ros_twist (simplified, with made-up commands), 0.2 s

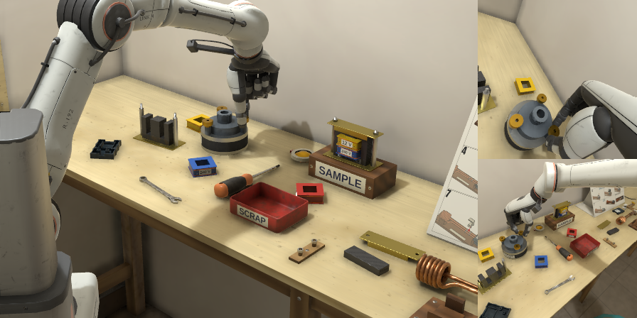R 643 -422 86, 0 -1 -100, 97 -23 0, 7, tips 22 47 176, 22 88 178, 9 62 90, -14 59 81, -31 59 73. Base. Camera -1066 -262 799, 90 -8 -43, -8 -100 1

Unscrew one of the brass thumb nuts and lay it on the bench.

twist: {linear: {x: 0.000, y: 0.000, z: 0.000}, angular: {x: 0.00, y: 0.00, z: 1.18}}
gripper: {position: 0.000}
thumb: {thumb_x: 0.000, thumb_y: 0.000, thumb_z: 0.000}
index: {index_x: 0.000, index_y: 0.000, index_z: 0.000}
middle: {middle_x: 0.000, middle_y: 0.006, middle_z: -0.005}
ring: {ring_x: 0.001, ring_y: 0.005, ring_z: -0.002}
little: {little_x: 0.000, little_y: 0.000, little_z: 0.000}
cmd_vel: {linear: {x: 0.000, y: 0.000}, angular: {z: 0.00}}
